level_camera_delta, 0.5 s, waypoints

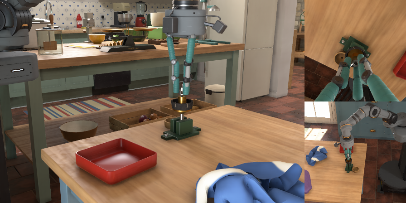R 80 186 834, -1 100 0, 34 1 -94, 18. Base. Camera 314, 0 26 97, 100 0 0

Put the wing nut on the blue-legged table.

R500488499500500500494 B500500500
